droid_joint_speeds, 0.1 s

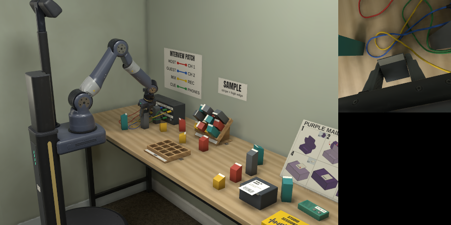R joints 5 47 89 31 52 -119, 516 48 97, -1 41 -91, 100 5 1, 43. Torso joints 533. Base. Camera -781 -1911 884, 58 75 -31, 79 -61 -1

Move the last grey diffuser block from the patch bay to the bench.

[0.00, 0.00, 0.00, 0.00, 0.00, 0.00, 0.51, 0.000, 0.000, 0.000, 0.00]
